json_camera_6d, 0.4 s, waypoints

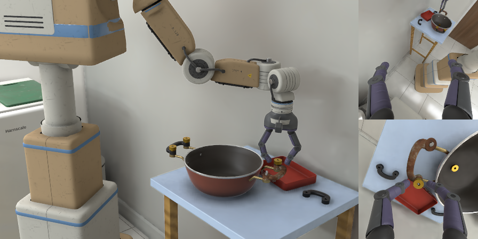R 287 115 1301, 1 94 33, -94 -10 32, 36, tips 0 -26 146, 0 26 146. L -355 -289 1727, 68 73 -10, -28 14 -95, 126, tips 0 75 146, 0 -74 147. Base. Camera 1459, -1 -94 -33
{"right": {"position": [0.287, 0.115, 1.301], "rotation": [-0.332, 0.314, -0.889, -0.943, -0.101, 0.317], "gripper": 0.036, "thumb": [0.000, -0.026, 0.146], "index": [0.000, 0.026, 0.146]}, "left": {"position": [-0.355, -0.289, 1.727], "rotation": [0.680, -0.671, -0.296, -0.280, 0.135, -0.950], "gripper": 0.126, "thumb": [0.000, 0.075, 0.146], "index": [0.000, -0.074, 0.147]}, "base": [0.000, 0.000, 0.000]}

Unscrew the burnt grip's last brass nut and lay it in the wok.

{"right": {"position": [0.287, 0.115, 1.300], "rotation": [-0.324, 0.322, -0.890, -0.946, -0.101, 0.308], "gripper": 0.020, "thumb": [0.000, -0.017, 0.146], "index": [0.000, 0.019, 0.146]}, "left": {"position": [-0.355, -0.289, 1.727], "rotation": [0.679, -0.671, -0.296, -0.281, 0.136, -0.950], "gripper": 0.126, "thumb": [0.000, 0.075, 0.146], "index": [0.000, -0.074, 0.147]}, "base": [0.000, 0.000, 0.000]}
